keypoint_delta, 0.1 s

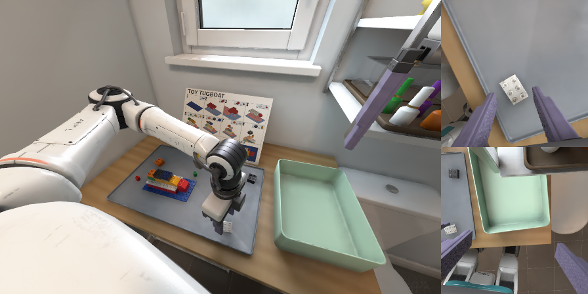R 281 151 161, 0 100 0, 85 0 -52, 128. L 13 454 198, 0 100 0, 53 0 85, 56. Base. Head 31 40. Camera 510, 0 64 77, 100 0 0

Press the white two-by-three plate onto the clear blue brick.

R500500500 L499495500477500499523500501
